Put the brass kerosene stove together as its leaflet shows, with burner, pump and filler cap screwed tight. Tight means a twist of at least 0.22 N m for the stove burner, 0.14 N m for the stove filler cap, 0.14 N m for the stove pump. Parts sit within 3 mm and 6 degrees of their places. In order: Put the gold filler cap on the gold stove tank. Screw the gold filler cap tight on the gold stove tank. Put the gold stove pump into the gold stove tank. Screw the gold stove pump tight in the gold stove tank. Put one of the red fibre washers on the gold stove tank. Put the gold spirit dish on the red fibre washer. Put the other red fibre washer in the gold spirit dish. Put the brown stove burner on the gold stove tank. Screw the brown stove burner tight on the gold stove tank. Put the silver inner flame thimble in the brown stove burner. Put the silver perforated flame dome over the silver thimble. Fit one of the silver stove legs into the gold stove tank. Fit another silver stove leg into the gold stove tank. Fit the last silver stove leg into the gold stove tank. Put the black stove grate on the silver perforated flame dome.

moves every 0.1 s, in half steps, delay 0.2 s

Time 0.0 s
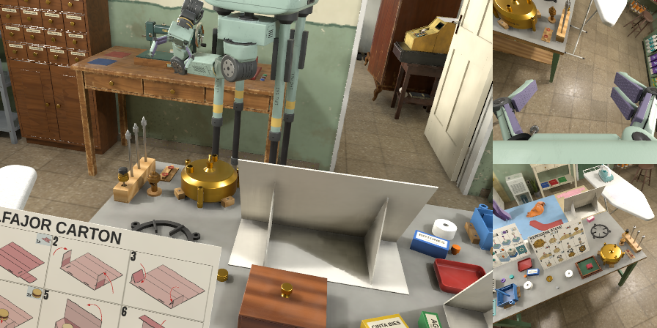C528 R439599629473570434405468506120e441624727

hold
B503502500
B512508500
B525517500
B537525500
B546531500
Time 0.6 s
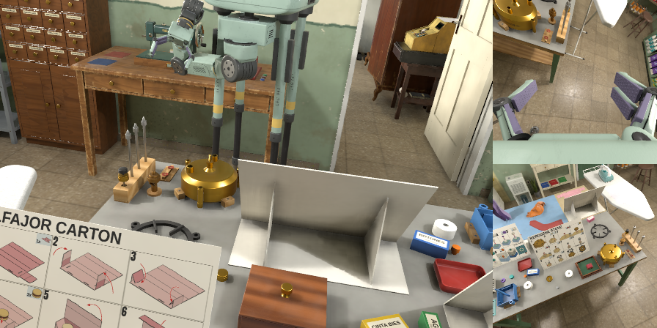C528 R440599624473569433405469506120e442625722

B550534500
B553536500
B551534500
B545531500
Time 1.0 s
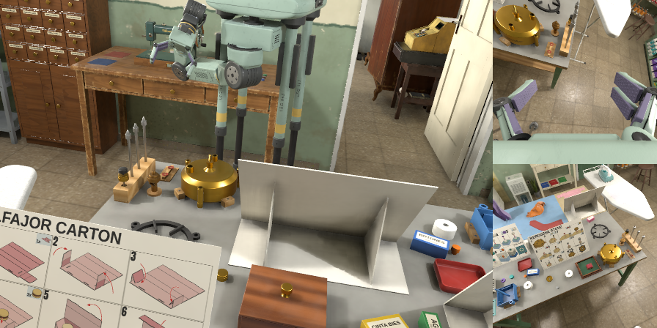C528 R445599600473570433405468506120e447625698

B537525500
B527518500
B514509500
hold
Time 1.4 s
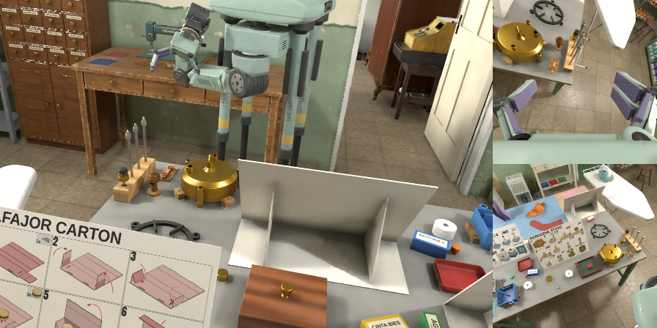C528 R449599581473570434405468506120e451624679

hold
hold
hold
hold
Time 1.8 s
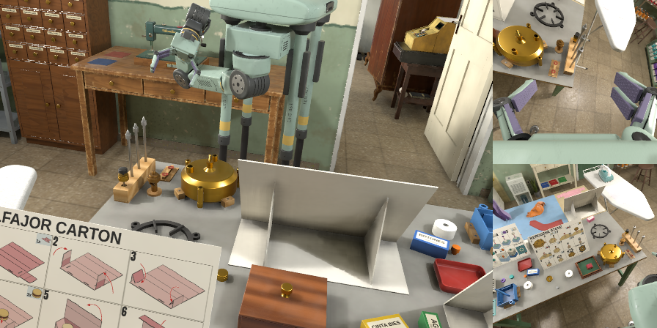C528 R449599580473570434405468506120e451624679

hold
R506506486502496498500
R512512466504492498460
R520522438508484496460
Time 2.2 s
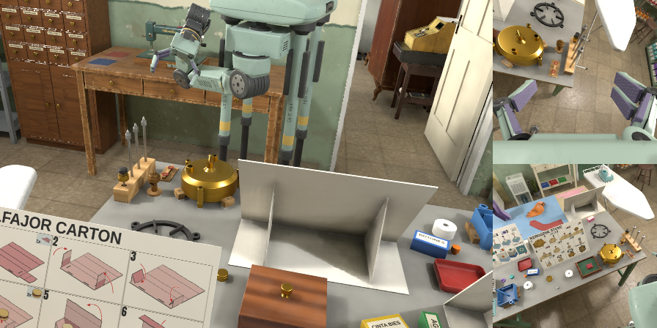C528 R450599579474570434405469505120e451624678

R525530416510478494460
R531534402512474492460
R535536396514474492460
R535536396514474494460
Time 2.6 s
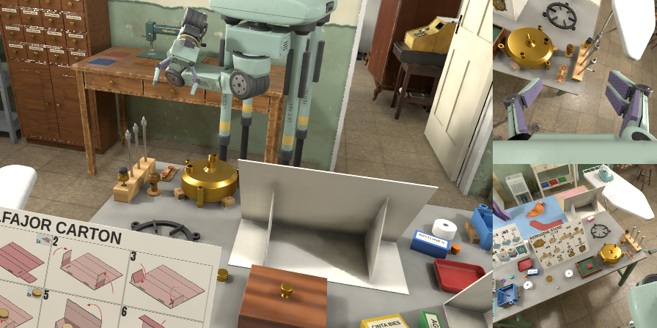C528 R455605563486575436404473489097e440618666

R535538394512474494460
R535538392512474494465
R535538392512476494500
R535536392512478496500
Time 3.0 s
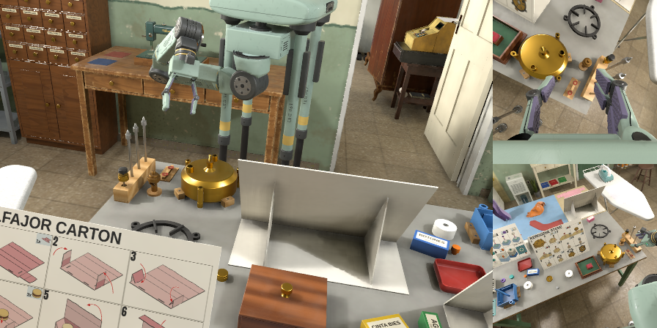C528 R462613542501582443407480469060e429611645

R533538392510480496500
R533536394510482496500
R533538392510482496500
R535538390510482498500
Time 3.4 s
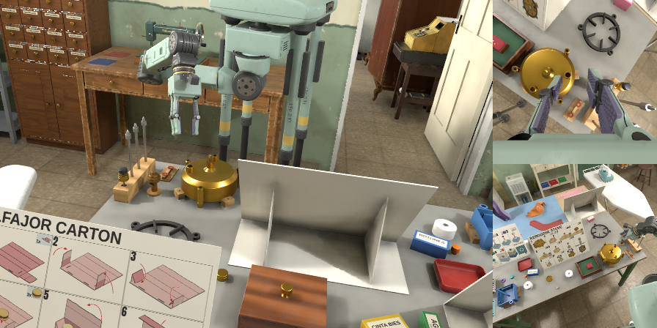C528 R470621520512587451412487454044e424607621

R533538392508484498500
R533536392508484498500
R533536394510484498500
R535538390510484498500
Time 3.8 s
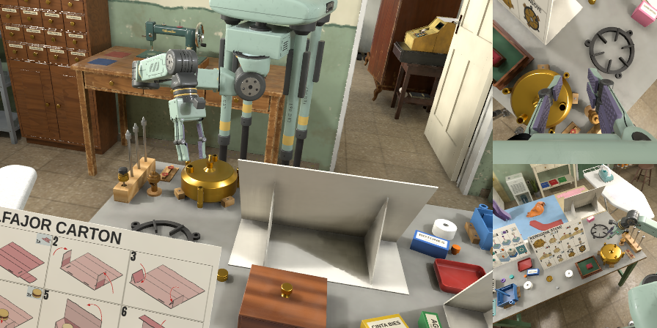C528 R477628498519590460418492443044e425605597

R533538390508484498500
R531538392506486498500
R531536392506490500500
R533536390504494500500
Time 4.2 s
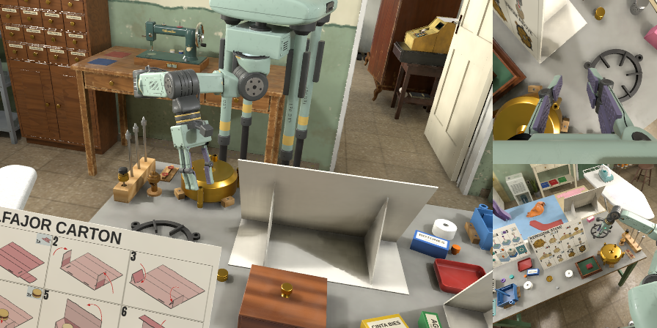C528 R484636476525592470425498434044e433605574

R533538390502496500500
R531538394
R533538390
R531536394
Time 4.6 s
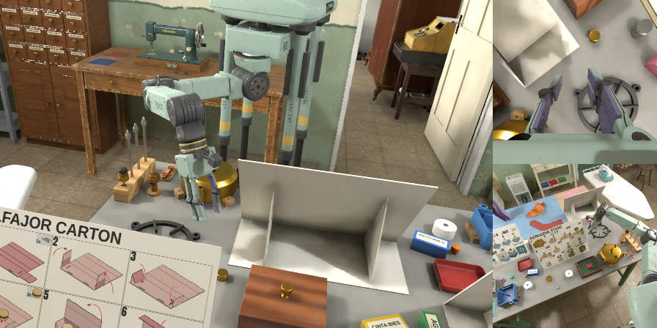C528 R491644454526593474428501431044e447606554

R529532402
R520524426
R514516450
R504508476
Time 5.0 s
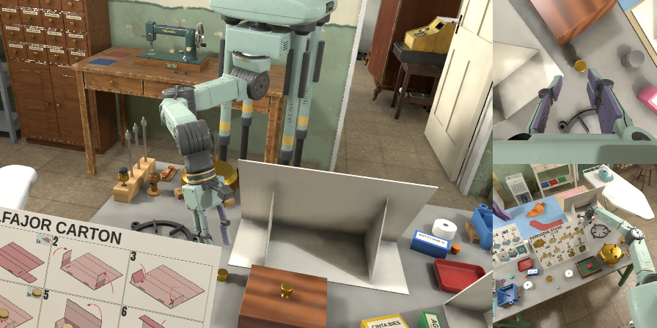C528 R497650435527593474428501431044e465606539

R502504490
hold
hold
R502512498
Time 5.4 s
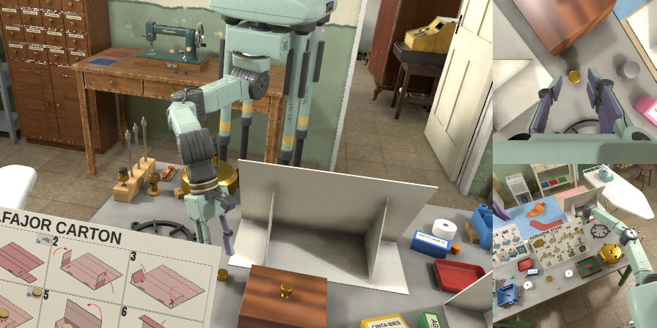C528 R498651432526593473428500431044e468607537

R506526496500498500500
R508542494
R506546496
R502536498
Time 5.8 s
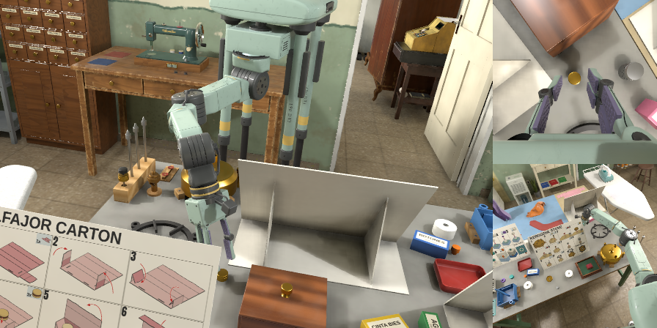C528 R499656431526593473428500430044e469609536

R500520500
R500510500
hold
hold
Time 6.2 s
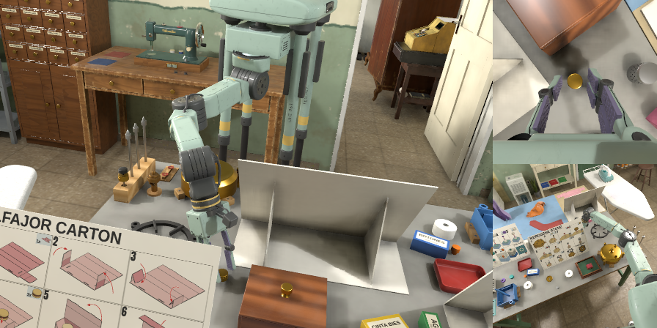C528 R500661431526593473428500430044e469612536

R500498500500500500472
hold
hold
hold
hold
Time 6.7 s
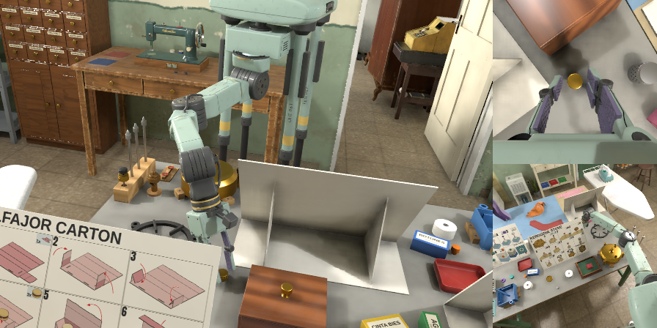C528 R500661431526593473428500430037e469612536

hold
hold
hold
hold
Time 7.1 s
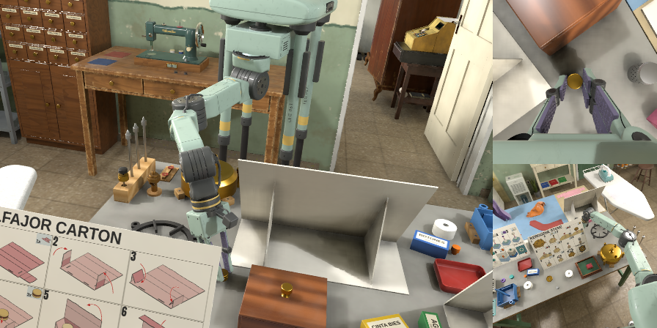C528 R500661431526593473428500430027e469612536

hold
R498486502
R496470506
R482450524
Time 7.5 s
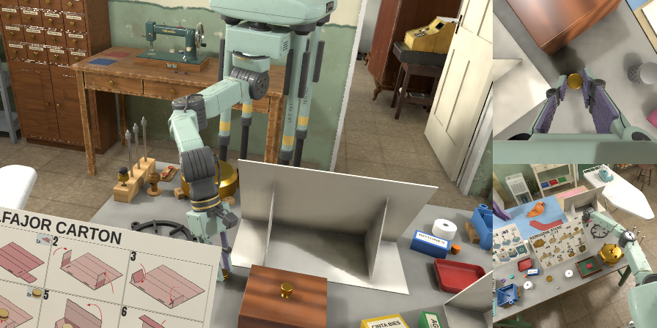C528 R500661431526593473428500430026e469611536

R470440546500498500500
R456430562500496500500
R454426570e434482552
R452426572502496500500e440480552
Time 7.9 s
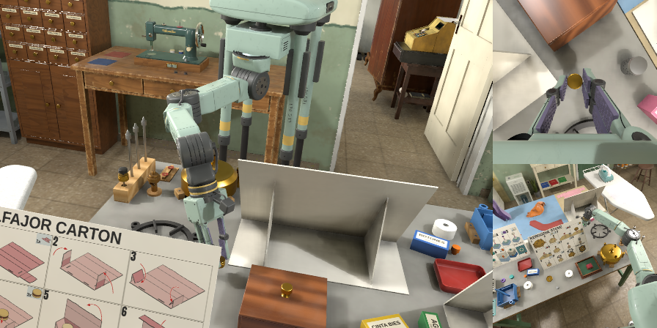C528 R495651437526593472429499430026e459606543

R452426572502496500500
R457430576502496498500
R463438584502496498500
R473450594502494500500
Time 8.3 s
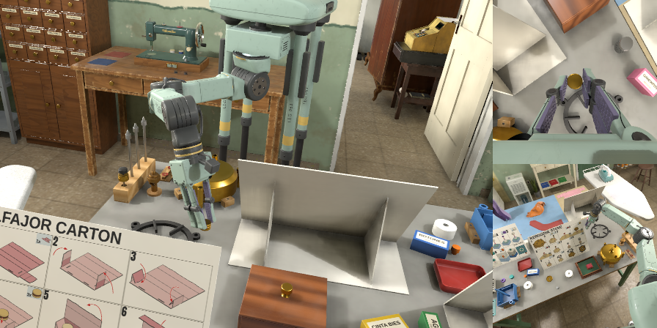C528 R486635452526593473430499428026e447602554

R483460604502494500500
R497476610502494500500
R505488612502494498500
R511496614504494498500
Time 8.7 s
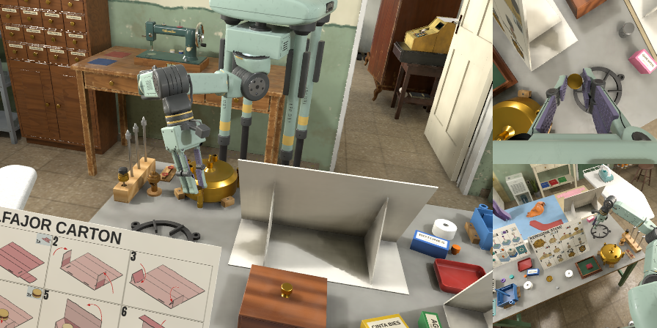C528 R480626471527593474433499426026e436600570

R513500614504494498500
R515500614502494500500
R515500614502494500500
R515500614502494498500
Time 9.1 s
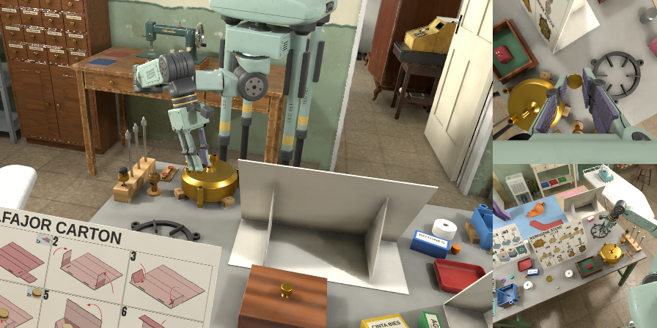C528 R482625494528593475435499424026e428603587

R515502616502494498500
R515502616502494498500
R515506610504494498500e491526576
R515516602504494500500e494534574
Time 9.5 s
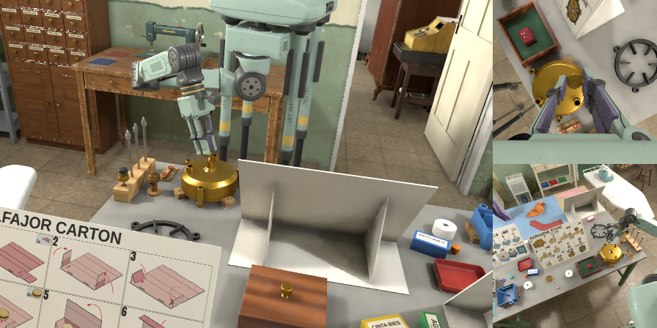C528 R485625517529593475438499421026e424607604

R513528588502494500500
R508534560
R504534528
R502522508
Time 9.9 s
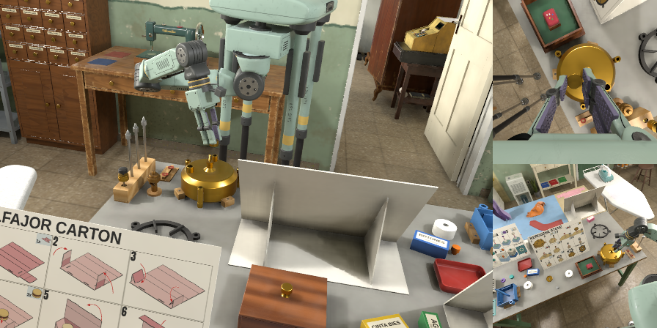C528 R488629537530593477441499419026e424614618

R500508502
hold
hold
R500510500
R500520500
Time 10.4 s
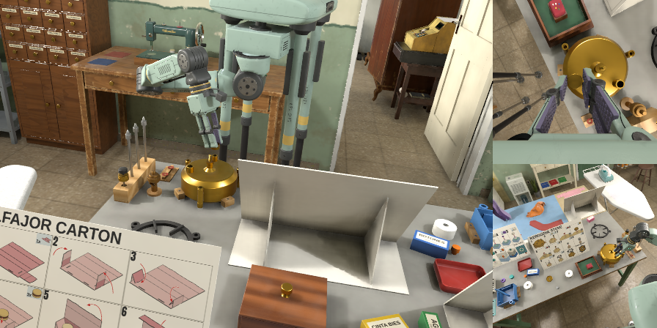C528 R488632539530593478441500419026e424616619

R500526502
R500524502
R500520502
R500516500
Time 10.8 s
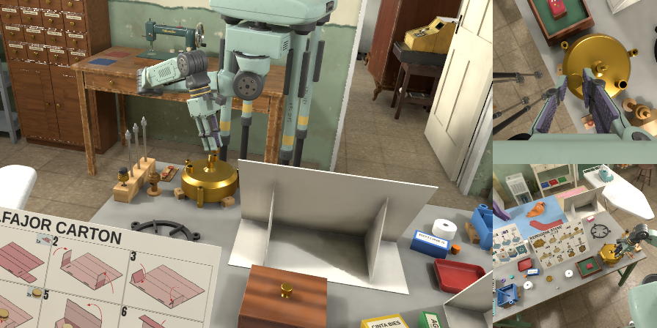C528 R488636539530593478441500419026e424619621

R500510498
R500506498
hold
hold
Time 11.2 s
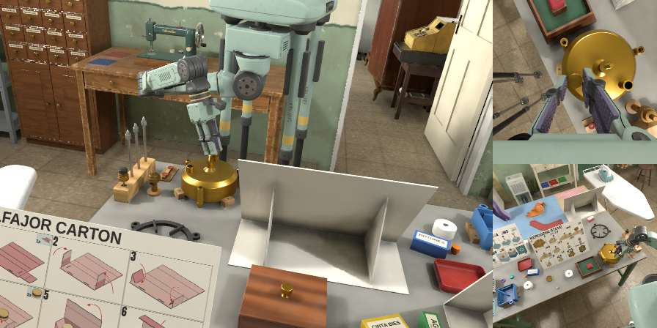C528 R488639539530593478441500419026e424620621

R502498500
hold
R500500502
hold
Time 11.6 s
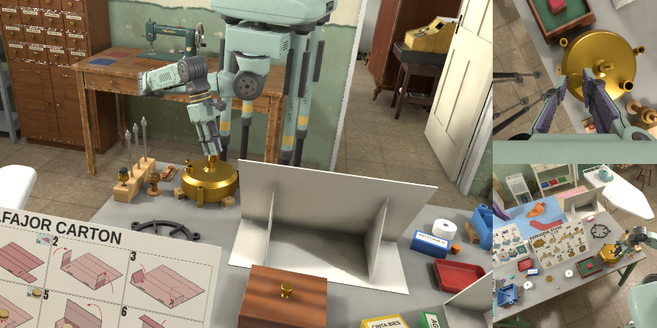C528 R488639539530593478441500419026e424620621

R498500502
hold
R498500500
R498500498
hold
R500502500
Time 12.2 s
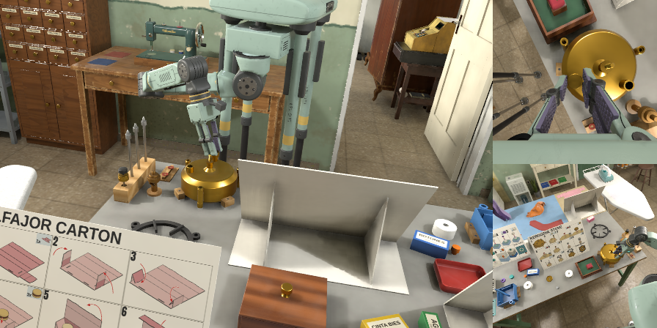C528 R488639539530593478441500419026e424620621

hold
hold
hold
R500502500
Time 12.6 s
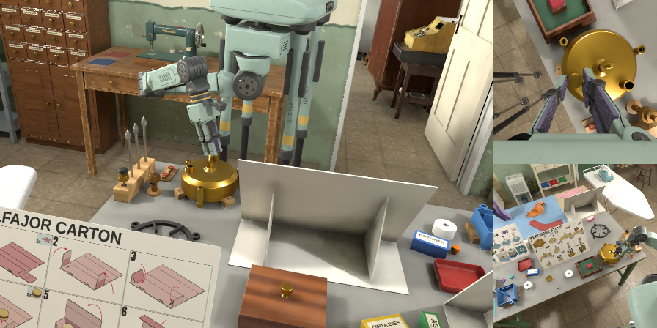C528 R488640539530593478441500419026e424620621

R500504500500500500510
hold
hold
hold
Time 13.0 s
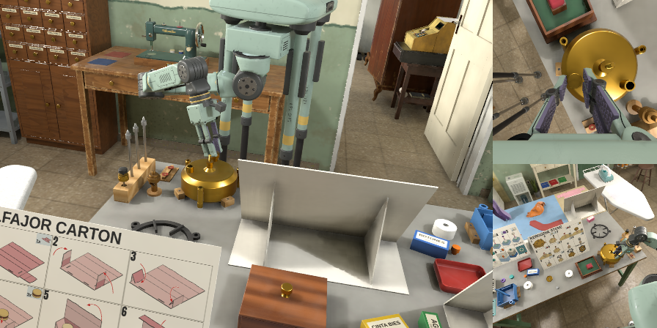C528 R488640539530593478441500419034e424621622

hold
R500500500504500506500
R502502498510500512500
R504504498516500520500
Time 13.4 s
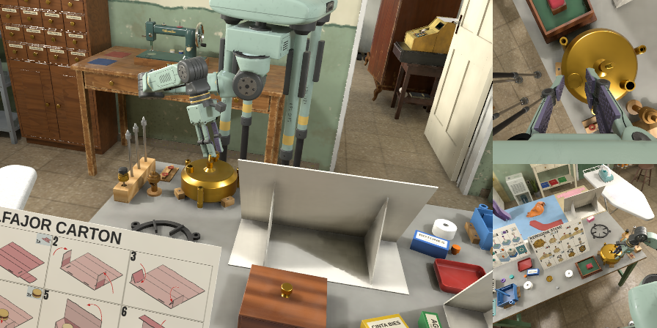C528 R488640539529593479441500419036e424620621

R504506498520500526500
R502506498520500528500
R502504498520500528500e508416436
R504504498516500524500e512414450
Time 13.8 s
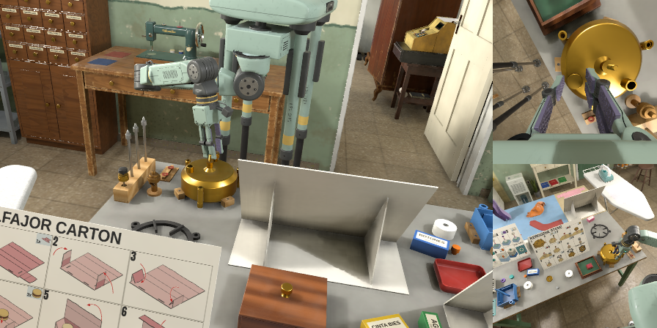C528 R488641539513599491441500419036e424607610

R502502500512500518500e512428468
R500500500506500508500
hold
hold
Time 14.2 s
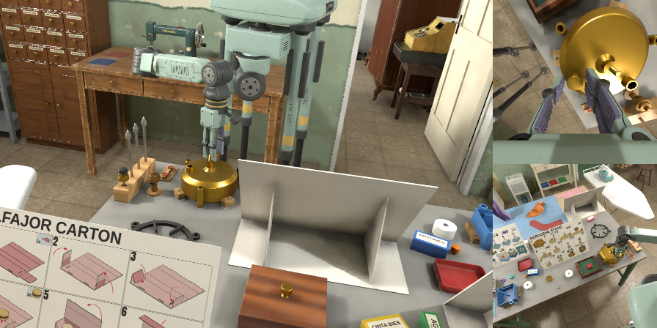C528 R489642538500600500441500419036e426593602

R500500500500500500480
hold
hold
hold
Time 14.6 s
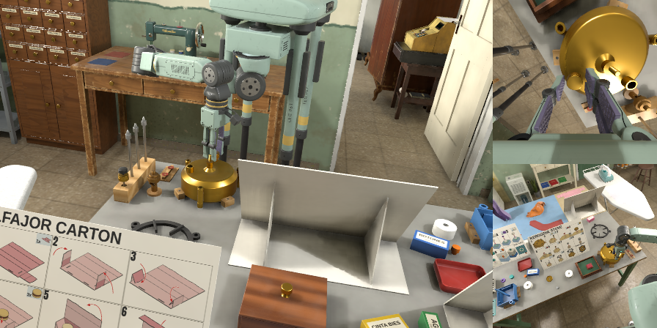C528 R489642538500600500441500419031e426593602

hold
hold
hold
hold
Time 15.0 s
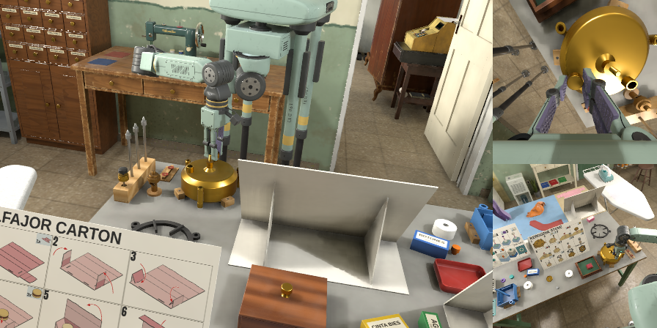C528 R489642538500600500441500419026e426593602

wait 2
R500502500
R500504500500506500500
R500504500500540500500
R500504500500580500500
R500504500500602500500
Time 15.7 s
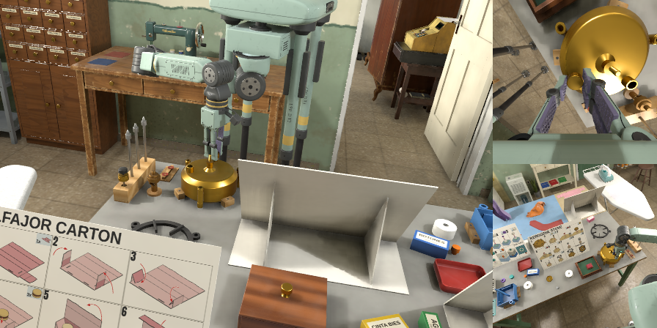C528 R489642538500600500438500421026e426592602

R500504500500606500500
R500504500500606500500
R500504500500606500500
R500504500500608500500
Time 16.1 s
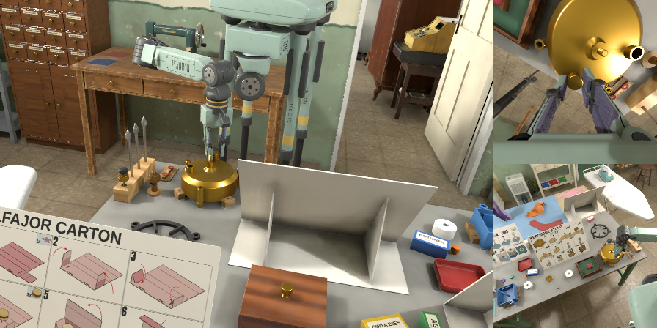C528 R489642538500600500402500479026e428583605

R500504500500604500500e504488502
R500504500500604500500e502498498
R500504500502606500500e496512494
R500504500500604500500e500500500
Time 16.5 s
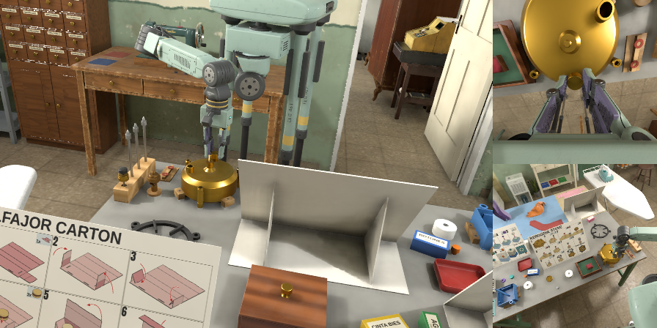C528 R489642538500600500414500551026e429579606

R500504500500606500500e498504500
R500504500500608500500e500498500
R500504500500608500500
R500504500500604500500
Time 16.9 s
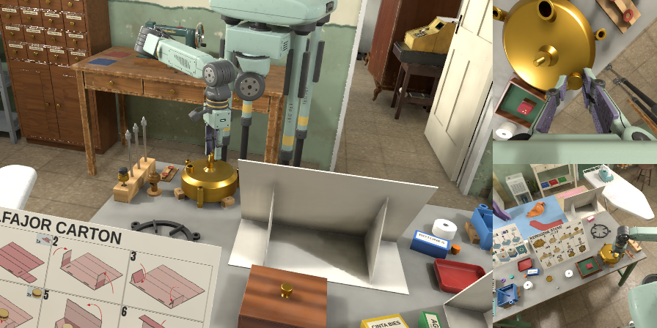C528 R489642538500600500471500596026e429579606

R500504500500600500500e510472508
R500502500500566500500
R500502500500528498500
hold
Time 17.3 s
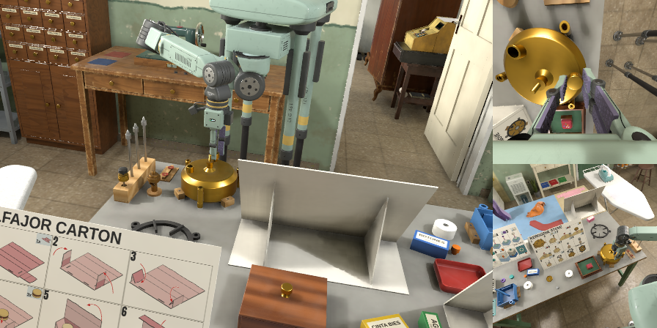C528 R489642538500600500539500592026e431573607

hold
R500502500500502500510
R500502500500496500509
R500502500500458500500e490526492
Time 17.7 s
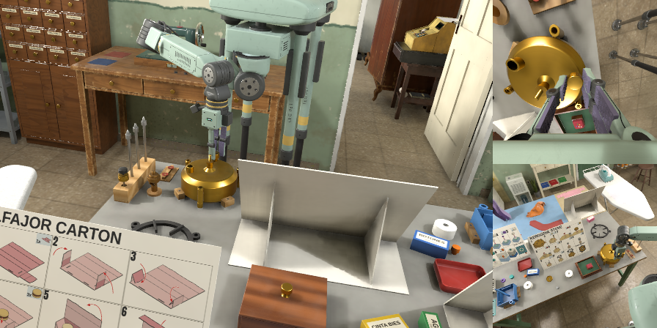C528 R489642538500600500544500590026e431573608

R500500500500414500500
R500500500500390500500
R500500500500386500500
R502500500500384500500e486554484
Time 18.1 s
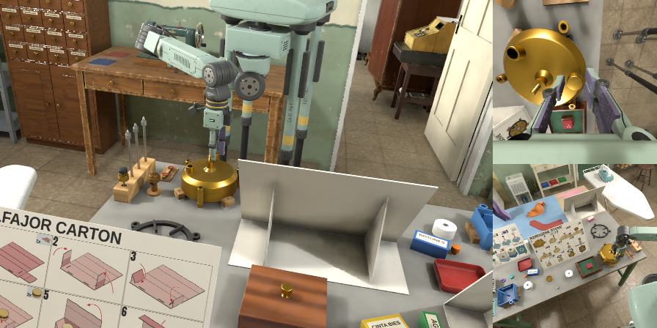C528 R489642538500600500507500600035e428580606

R502500500500384500500
R500502500500386500500
R500502500500384500500
R500500500500386500500
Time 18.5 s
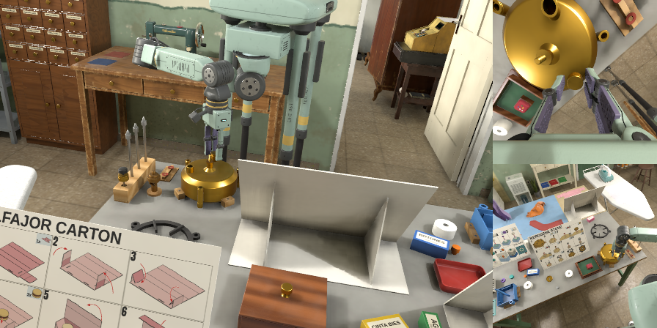C528 R489642538500600500432500573035e426590603

R500500500500384502500e498508496
R500500500500384500500
R500500500500386500500e500492504
R500500500500386500500
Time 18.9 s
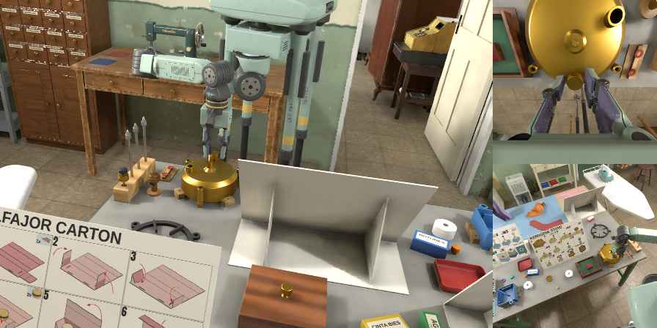C528 R489642538500600500400500499035e425595601

R500500500500386500500e500490504
R500500500500384500500e500496502
R498500500500388500500e500498502
R500500500500384500500e500498502
